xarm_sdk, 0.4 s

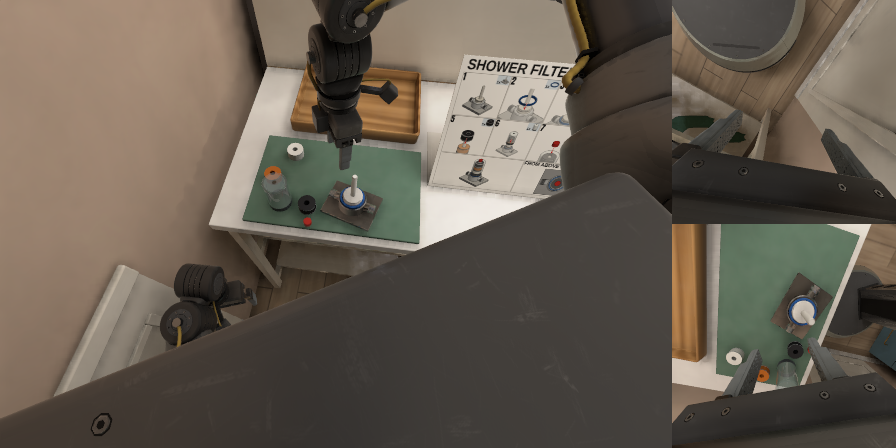R 468 -175 979, 0 0 -100, -100 5 0, 64. L 335 186 665, -4 5 -100, 16 99 4, 110. Camera 106 -23 1439, 40 -16 -90, -38 -93 0
right.set_servo_cartesian([467.7, -175.1, 979.4, 179.9, 0.1, -93.0])
right.set_gripper_position(498)
left.set_servo_cartesian([334.9, 185.9, 665.3, 177.7, -2.5, 170.7])
left.set_gripper_position(850)

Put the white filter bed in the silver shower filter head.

right.set_servo_cartesian([556.0, -142.8, 955.5, 180.1, -0.2, -77.5])
left.set_servo_cartesian([335.4, 185.6, 665.2, 177.7, -2.5, 170.7])
